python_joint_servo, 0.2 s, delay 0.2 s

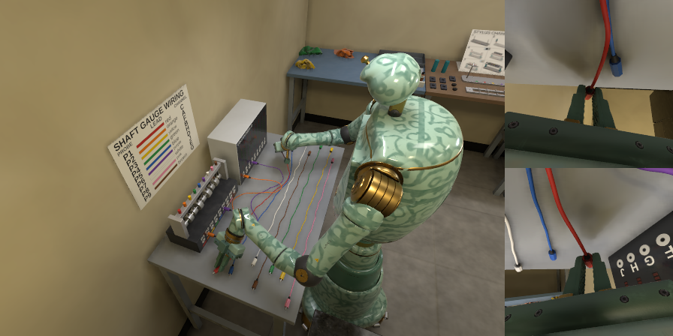R joints 24 26 -38 100 35 -123 128, 481 -298 62, 39 -51 -77, 80 59 1, 13. L joints 23 29 -27 90 34 -118 128, 479 410 44, 22 61 -76, -93 35 1, 13. Torso joints 425. Base. Camera 121 799 1014, 32 -65 -68, -92 -40 -5
right.servo_j([0.425, 0.448, -0.658, 1.749, 0.614, -2.147, 2.239])
right.gripper.move(0.013)
left.servo_j([0.406, 0.509, -0.473, 1.567, 0.589, -2.067, 2.238])
left.gripper.move(0.013)
torso.move(0.425)
base.move(0.000, 0.000, 0.000)

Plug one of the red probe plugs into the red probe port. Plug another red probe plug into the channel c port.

right.servo_j([0.487, 0.463, -0.769, 1.813, 0.632, -2.069, 2.089])
right.gripper.move(0.000)
left.servo_j([0.398, 0.629, -0.560, 1.712, 0.620, -1.892, 1.998])
left.gripper.move(0.000)
